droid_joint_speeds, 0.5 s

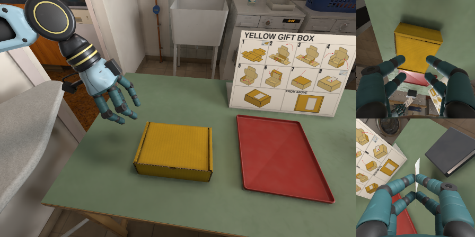R joints 115 113 -95 102 93 -64 124, 434 -587 190, 72 -1 -69, -50 -69 -52, 0, tips 19 -6 130, 19 6 129, -19 6 129, -19 -6 129. L joints 138 62 -123 114 132 -75 -125, 410 178 200, -2 -42 -91, 98 18 -11, 35, tips 19 25 131, 19 -26 131, -19 -26 131, -19 25 131. Torso joints 593. Base. Head 8 47. Camera 131 10 493, 67 10 -73, 14 -99 0

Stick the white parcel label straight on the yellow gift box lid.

[-0.08, 0.03, 0.04, 0.70, -0.31, 0.00, -1.03, 1.00, 0.000, 0.000, 0.000, 0.000, 0.000, 0.000, 0.000, 0.000, 0.000, 0.000, 0.000, 0.000, 0.00, 0.00, 0.00, 0.00, 0.00, 0.00, 0.00, 0.69, 0.000, 0.000, 0.000, 0.000, 0.000, 0.000, 0.000, 0.000, 0.000, 0.000, 0.000, 0.000, -0.001, 0.000, 0.000, 0.000, 0.00, 0.00]
